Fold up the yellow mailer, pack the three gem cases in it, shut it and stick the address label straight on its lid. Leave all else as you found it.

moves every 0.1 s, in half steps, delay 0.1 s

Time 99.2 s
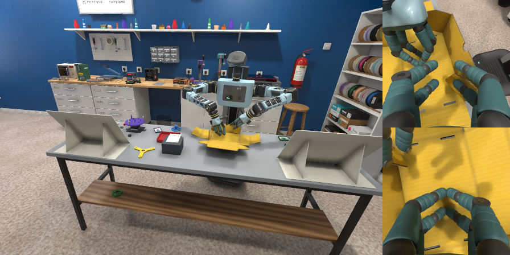C525 R561653555541589478454499411000t519494630i519507630m481506629r481493628e495595630 L584637565439575525547509588026t519521631i519479631m481479631r481520631e686580580

R499510504 L512482568497462446500
L515522568497474462500e473434511
L515556555499486479500r500499500e480472502
L508556525
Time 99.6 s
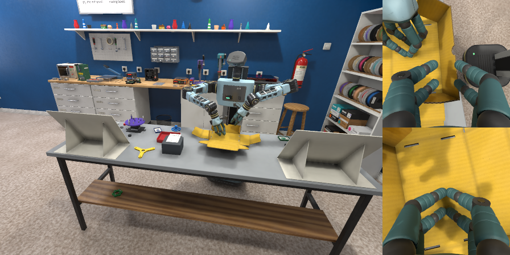C525 R561653555541588478455499411000t519494630i519507630m481506629r481493628e495595630 L586639575455588515533501594026t519521631i519479631m481479631r481522631e682567582

Ri500497498 L499534494
Rm500499500 L493510471
Rr500501500 L489502463
Ri500497499r500501501 L489500460
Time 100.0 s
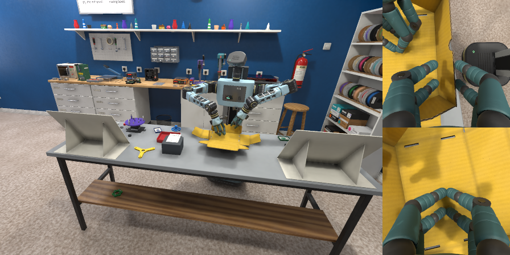C525 R561653555541588478455499411000t519494630i519507630m481506629r481493628e495595630 L586643573456588516533499595026t519521631i519479631m481479631r481521631e680569581

L489498463
L493500474
L494494488
Rm500498500r500501500 L503458513
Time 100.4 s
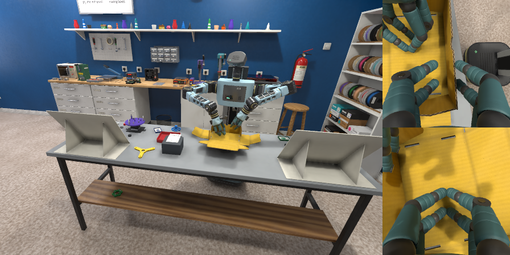C525 R561653556541588478455499411000t519494630i519507630m481507629r481493629e495595630 L585643568456588516533499594026t519521631i519479631m481479631r481521631e679571579

L511420524500498503500e525466523
L526408493505488509500r500498500
L539422442512478520500r500499500
L551454389519470528500
